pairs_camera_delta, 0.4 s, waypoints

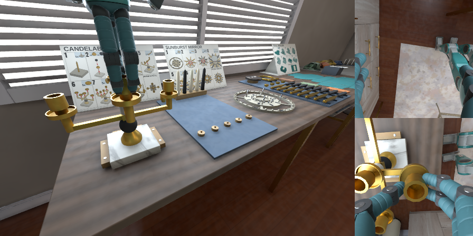R -95 -64 226, -1 87 50, 46 45 -77, 21, tips 0 -19 145, 12 20 146, -12 19 146. L -452 24 -283, 0 87 50, 83 -28 48, 126, tips 0 75 145, 12 -74 147, -12 -74 147. Base. Head -34 30. Camera 276, 0 -87 -50

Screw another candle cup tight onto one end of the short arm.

R: position x=+3 y=-1 z=+0 rotation rx=-0.2 ry=+44.5 rz=+25.6 grip=-15 thumb thumb_x=+0 thumb_y=+31 thumb_z=-16 index index_x=+0 index_y=-24 index_z=-11 middle middle_x=+0 middle_y=-23 middle_z=-10 | L: position x=+0 y=+0 z=+0 | base forward=+0 left=+0 turn_left=+0.0
